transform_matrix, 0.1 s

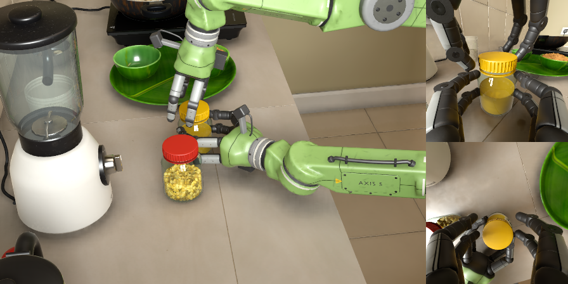R 746 -184 100, 23 -7 -97, -30 -95 0, 66, tips 18 -41 147, 18 41 146, -18 41 146, -18 -41 147. L 728 -177 44, 69 -72 -10, -72 -69 0, 58, tips 19 37 146, 18 -37 146, -18 -37 146, -18 37 146. Camera 788 890 786, -7 -81 -58, -99 11 -3
right matrix: 0.926 -0.299 0.229 0.746 -0.291 -0.954 -0.071 -0.184 0.239 0.000 -0.971 0.100; gripper: 0.066; thumb: 0.018 -0.041 0.147; index: 0.018 0.041 0.146; middle: -0.018 0.041 0.146; ring: -0.018 -0.041 0.147
left matrix: 0.071 -0.724 0.686 0.728 -0.076 -0.689 -0.720 -0.177 0.995 -0.001 -0.104 0.044; gripper: 0.058; thumb: 0.019 0.037 0.146; index: 0.018 -0.037 0.146; middle: -0.018 -0.037 0.146; ring: -0.018 0.037 0.146

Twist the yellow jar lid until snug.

right matrix: 0.968 0.078 0.241 0.747 0.075 -0.997 0.022 -0.178 0.242 -0.003 -0.970 0.101; ring: -0.018 -0.041 0.146
left matrix: 0.071 -0.724 0.686 0.728 -0.077 -0.690 -0.720 -0.177 0.995 -0.002 -0.104 0.044; gripper: 0.044; thumb: 0.018 0.009 0.138; index: 0.019 0.006 0.130; middle: -0.017 0.007 0.129; ring: -0.017 -0.007 0.130
